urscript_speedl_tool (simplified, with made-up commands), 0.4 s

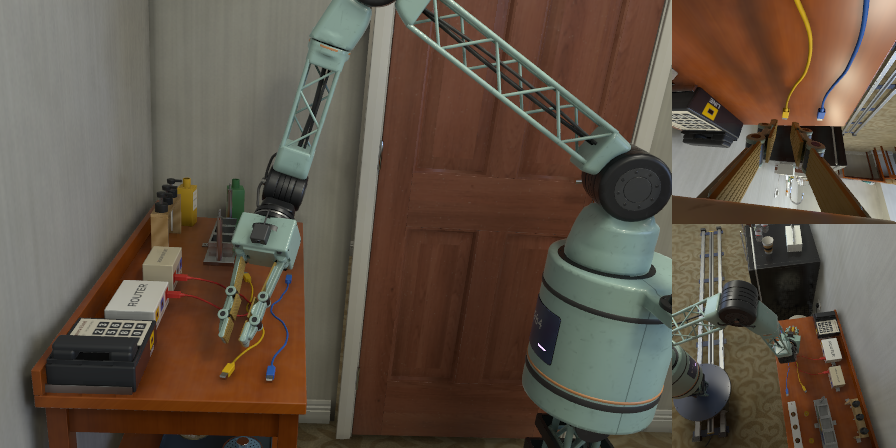R -144 583 1014, -18 63 -75, 97 0 -23, 28. Camera 652, 3 33 94, 100 -8 0

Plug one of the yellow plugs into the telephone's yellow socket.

speedl(in_tool([0.019, 0.003, 0.067, -0.02, 0.00, -0.01]), a=5)
rq_move(215)
